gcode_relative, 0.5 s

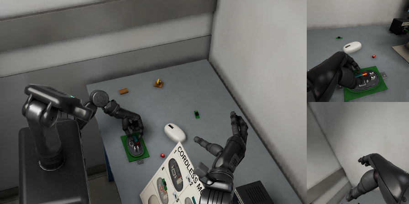R 438 -35 508, -5 98 -20, 90 14 42, 96, tips 15 -12 123, 21 106 124, 4 106 125, -13 107 122, -28 104 102. L 288 361 44, 8 -59 -80, -99 -14 0, 9, tips 15 -30 124, 15 -63 125, 6 -43 74, -9 -40 66, -21 -39 60. Base. Camera 114 -647 1300, 17 68 -72, 97 -24 0

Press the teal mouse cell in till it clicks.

T2 G91 G1 X0.0 Y0.0 Z0.0 A0.0 B0.0 C0.0 S0.0
T2 M100 (thumb) 0.2 -8.2 0.1
T2 M100 (index) 0.8 7.3 0.2
